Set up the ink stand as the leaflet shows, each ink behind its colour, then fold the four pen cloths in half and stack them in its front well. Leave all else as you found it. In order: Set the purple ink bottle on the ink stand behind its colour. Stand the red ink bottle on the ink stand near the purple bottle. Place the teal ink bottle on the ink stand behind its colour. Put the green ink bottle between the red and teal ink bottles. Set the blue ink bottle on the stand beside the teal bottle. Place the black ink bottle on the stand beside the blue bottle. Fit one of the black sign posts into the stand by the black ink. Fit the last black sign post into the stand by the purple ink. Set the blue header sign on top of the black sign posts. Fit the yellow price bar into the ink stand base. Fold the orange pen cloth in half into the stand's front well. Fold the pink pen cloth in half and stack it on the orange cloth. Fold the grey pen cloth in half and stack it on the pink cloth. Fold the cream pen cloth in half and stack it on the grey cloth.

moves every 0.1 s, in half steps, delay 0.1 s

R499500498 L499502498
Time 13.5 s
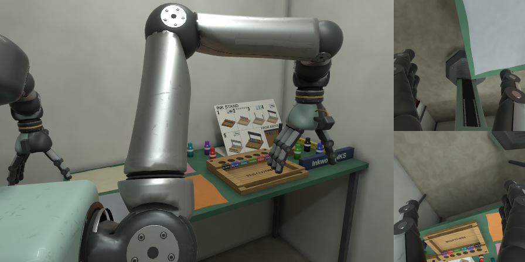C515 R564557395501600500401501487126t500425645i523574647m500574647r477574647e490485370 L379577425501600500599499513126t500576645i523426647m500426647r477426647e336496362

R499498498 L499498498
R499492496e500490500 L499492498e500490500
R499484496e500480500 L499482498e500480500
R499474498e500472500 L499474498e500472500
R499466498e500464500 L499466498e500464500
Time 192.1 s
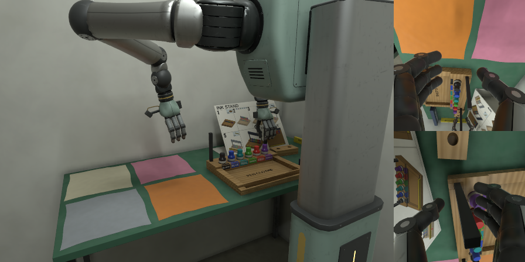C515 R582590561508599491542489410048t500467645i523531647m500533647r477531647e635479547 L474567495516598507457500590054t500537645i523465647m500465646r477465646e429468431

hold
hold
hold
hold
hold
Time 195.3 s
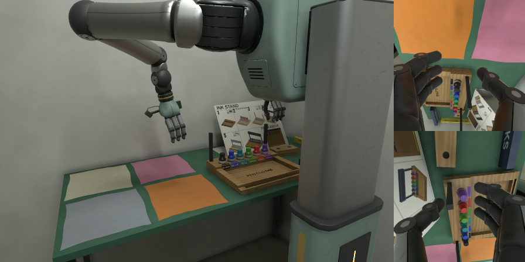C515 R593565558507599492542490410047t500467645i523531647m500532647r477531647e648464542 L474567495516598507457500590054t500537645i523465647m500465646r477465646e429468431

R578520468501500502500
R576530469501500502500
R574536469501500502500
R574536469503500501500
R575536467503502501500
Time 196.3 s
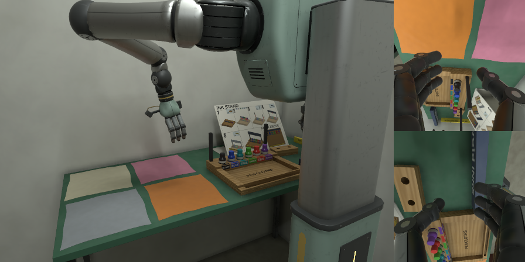C515 R635582542503600495541494409047t500467645i523531647m500532647r477531647e687477515 L474567495516598507457500590054t500537645i523465647m500465646r477465646e429468431

R571538468503500501500
R568540469503502501500e535510438
R550542480e519502464
R529544487e507498491
R512540493
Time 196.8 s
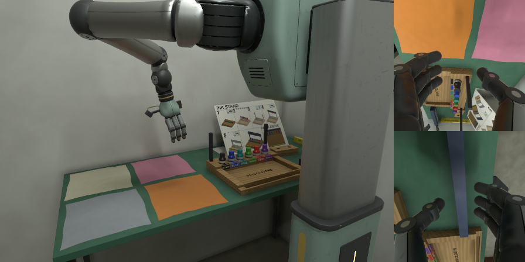C515 R652593535502600496541496409047t500467645i523531647m500532647r477531647e697481498 L474567495516598507457500590054t500537645i523465647m500465646r477465646e429467431

R503530497
R499516498
hold
hold
hold
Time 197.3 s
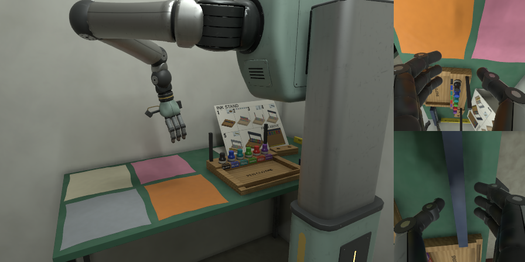C515 R652598535502600497541496409047t500467645i523531647m500532647r477531647e696481500 L474567495516598507457500590054t500537645i523465647m500465646r477465646e429468431

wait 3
R499502498
hold
hold
R499506498
R500510500
R500516500
R500522500501498502500
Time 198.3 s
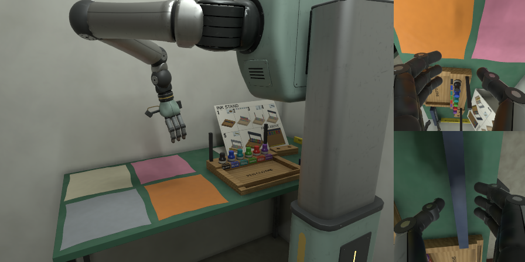C515 R652600535502600497541496409047t500467645i523531647m500532647r477531647e696481501 L474567495516598507457500590054t500537645i523465647m500465646r477465646e429468431

R500528500
R500530500
R499528498
R499522498
R501516497
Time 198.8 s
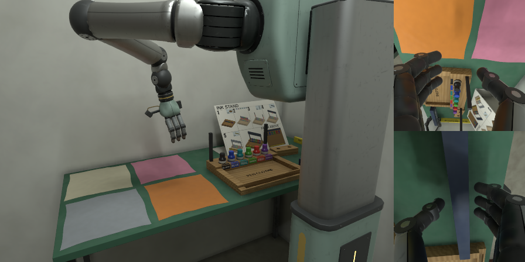C515 R652607535501600497541497409047t500467645i523531647m500532647r477531647e693482506 L474567495516598507457500590054t500537645i523465647m500465646r477465646e429468431

R501510497500500500500
R499506498
hold
hold
hold
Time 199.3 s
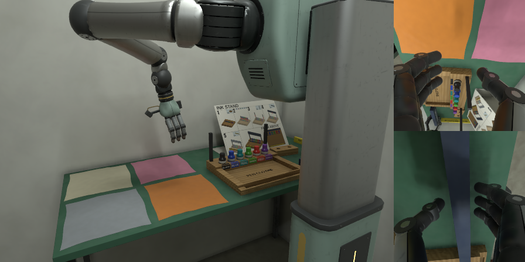C515 R652609535501600497541496409047t500467645i523531647m500532647r477531647e692483507 L474567495516598507457500590054t500537645i523465647m500465646r477465646e429468431

hold
hold
R501502497
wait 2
R501500497
hold
Rt500502500i500498500m500498500r500498500
Rt500505500i500495500m500494500r500495500
Rt500505500
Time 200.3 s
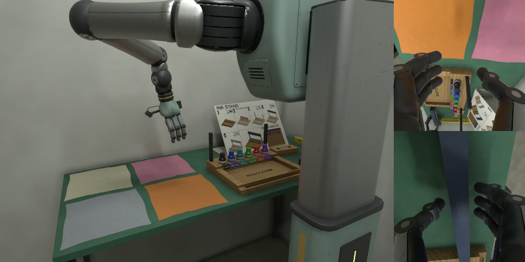C515 R652609535501600497541496409045t500468645i523530647m500531647r477530647e692483507 L474567495516598507457500590054t500537645i523465647m500465646r477465646e429468431

Rt500506500i500495500m500494500r500495500
Rt500506500i500495500m500494500r500495500
Rt500506500i500495500m500494500r500495500
Rt500506500i500495500m500494500r500495500
Rt500506500i500495500m500494500r500495500
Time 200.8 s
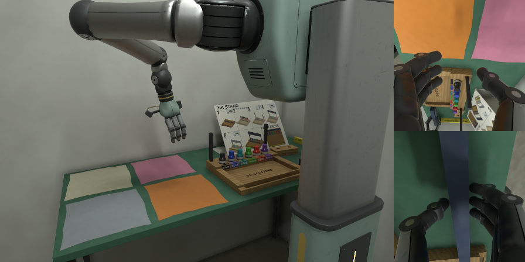C515 R652609535501600497541496409029t500476645i523523647m500522647r477523647e692483507 L474567495516598507457500590054t500537645i523465647m500465646r477465646e429468431

Rt500506500i500495500m500494500r500495500
Rt500506500i500495500m500499500r500495500
Rt500503499i500499500m500497499r500499500
R500502500t500510496i500496498m500494497r500496498
Rt500516493i500492497m500490496r500492497
Rt500518492i500491496m500489496r500491496
Ri500491497r500491497
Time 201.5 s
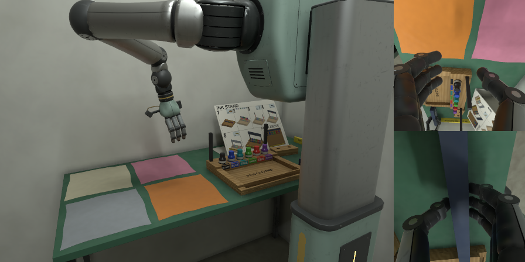C515 R652609535501600497541496409021t500480645i523519647m500519647r477519647e692483507 L474567495516598507457500590054t500537645i523465647m500465646r477465646e429468431

Rt500517493
Rm500489497
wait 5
R501490497
R499480498
R497466499
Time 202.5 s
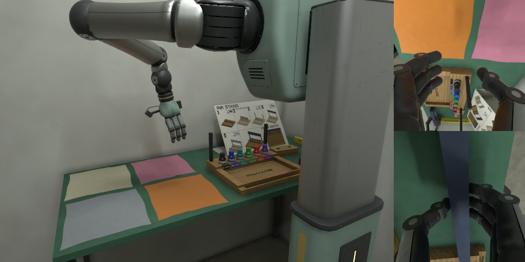C515 R652607535501600496541496409021t500481645i523519646m500519647r477519646e693483506 L474567496516598507457500590054t500537645i523465647m500465646r477465646e429468431

R497452499
R497442497
R492440494
R478444491
R464454488
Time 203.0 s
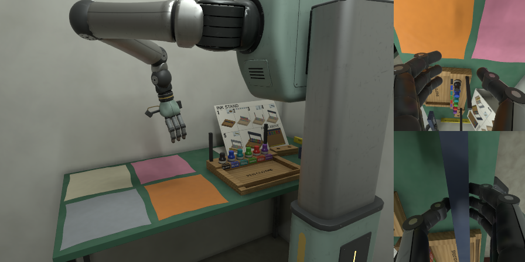C515 R651593534501600497541497409021t500481645i523519646m500519647r477519646e697481499 L474567495516598507457500590054t500537645i523465647m500465646r477465646e429468431

R450466484
R443476482
R440480481
R440480481
R439480479
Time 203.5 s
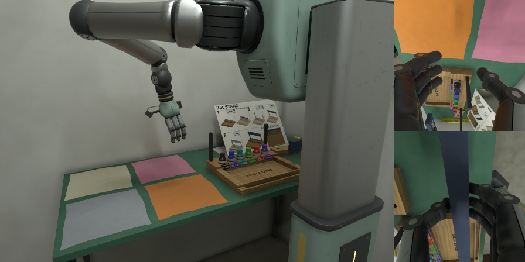C515 R636585530501600497541496409021t500481645i523519646m500519647r477519646e695480504 L474567495516598507457500590054t500537645i523465647m500465646r477465646e429468431

R439480479
R442482480
R441482479
R440480481
R440480481e450488556
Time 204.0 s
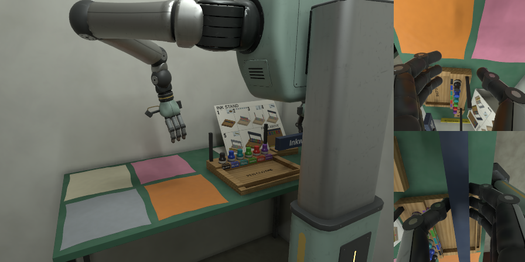C515 R619579525501600497541497409021t500481645i523519646m500519647r477519646e686480516 L474567495516598507457500590054t500537645i523465647m500465646r477465646e429468431

R439480484
R440478487
R440478492
R441476496
R440476498e430470547 Le499500498
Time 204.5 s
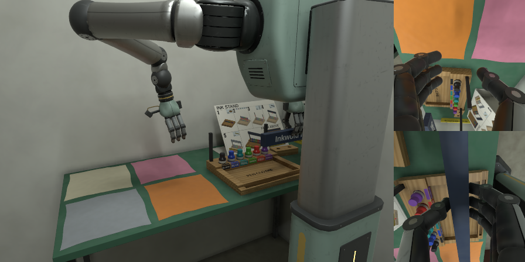C515 R602573522501600497541496409021t500481645i523519646m500519647r477519646e671478531 L474567495516598507457500590054t500537645i523465647m500465646r477465646e429468431

R439476501e426456542
R439476501e427460535
R441476500497500499500
R441476500e430474523
R441478500e430462519
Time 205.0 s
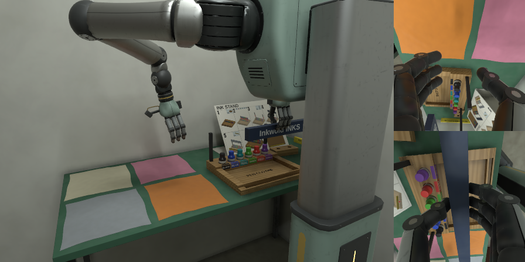C515 R585566523502600496541495409021t500481645i523519646m500519647r477519646e651469542 L474567495516598507457500590054t500537645i523465647m500465646r477465646e429468431

R441476500e433462514
R442476499e438472510
R441476500
R442478504
R443480512e442466499
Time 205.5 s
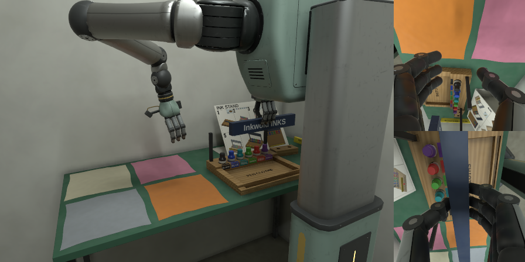C515 R568560523502600496541495409021t500481645i523519646m500519647r477519646e633461546 L474567495516598507457500590054t500537645i523465647m500465646r477465646e429468431

R446484521e446460496
R451490537e459478498
R459496546
R464500553
R468502552503500501500
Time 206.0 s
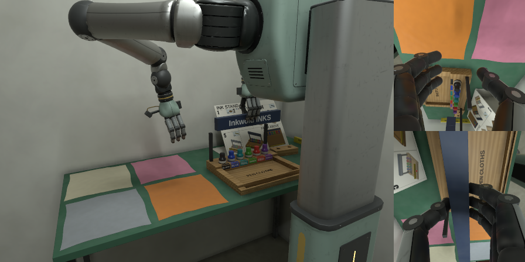C515 R554557532502600495541495409021t500481645i523519646m500519647r477519646e620455546 L474567495516598507457500590054t500537645i523465647m500465646r477465646e429468431

R474508546
R481510535
R485510524
R492508518
R498506507
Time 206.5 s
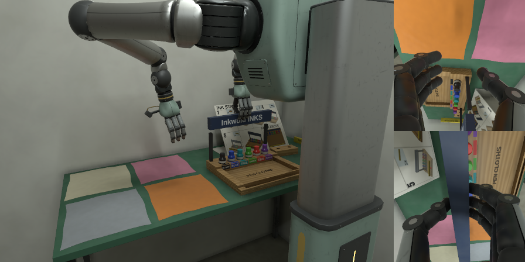C515 R548559543502600496541496409021t500481645i523519646m500519647r477519646e614457546 L474567495516598507457500590054t500537645i523465647m500465646r477465646e429468431

hold
R501500497
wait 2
R499502498
R499506496
R499508496498498501500
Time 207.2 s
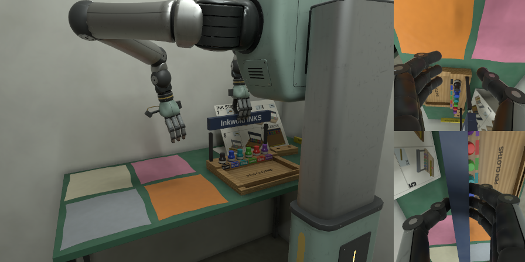C515 R547559544501600497541496409021t500481645i523519646m500519647r477519646e613458546 L474567495516598507457500590054t500537645i523465647m500465646r477465646e429468431

R499508496
R499508496
R499508496
hold
hold
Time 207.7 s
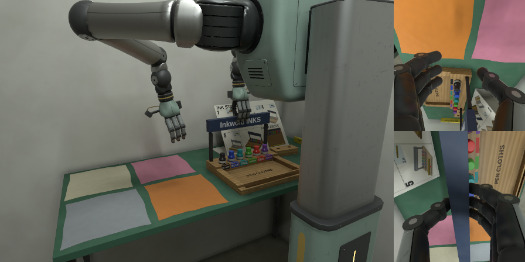C515 R546561543501600496542496409021t500481645i523519646m500519647r477519646e612459546 L474567495516598507457500590054t500537645i523465647m500465646r477465646e429468431

hold
hold
hold
R504500499
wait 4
R501504497
R501506497
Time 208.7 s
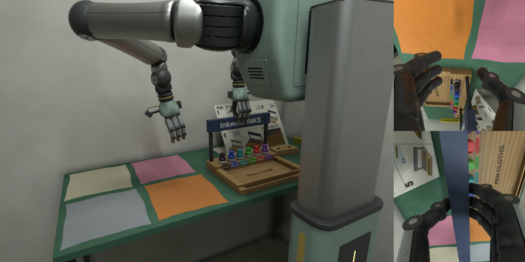C515 R546562543501600496542496409021t500481645i523519646m500519647r477519646e613459546 L474567495516598507457500590054t500537645i523465647m500465646r477465646e429468431

R501506497
R502506499
R502506499
R502506499
R501506497
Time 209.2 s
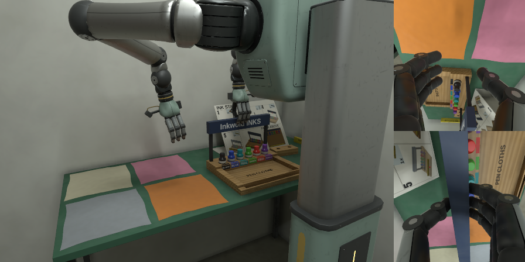C515 R546564543501600496542496409021t500481645i523519646m500519647r477519646e612460546 L474567495516598507457500590054t500537645i523465647m500465646r477465646e429468431

R501506497
R501506497
R502506499
R504506499
R503506497
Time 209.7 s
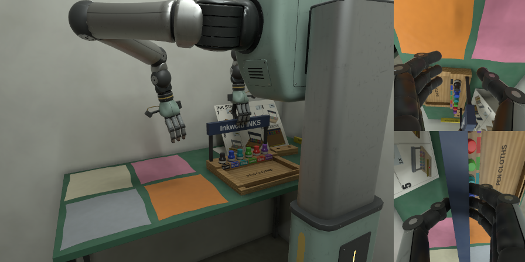C515 R546565543501600496542496409021t500481645i523519646m500519647r477519646e612461547 L474567495516598507457500590054t500537645i523465647m500465646r477465646e429468431

R501506497e493496498
R501508497
R501506497
R501506497
R502506499
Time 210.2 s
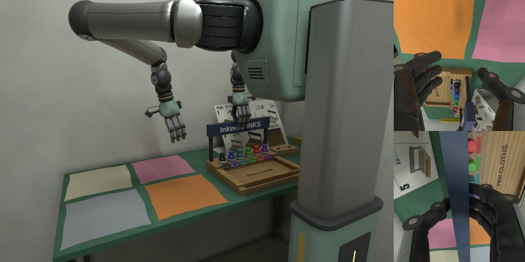C515 R546567543501600496542496409021t500481645i523519646m500519647r477519646e611462547 L474567495516598507457500590054t500537645i523465647m500465646r477465646e429468431

R502506499
R501506497
R501504497
hold
R502504499
hold
R502500499
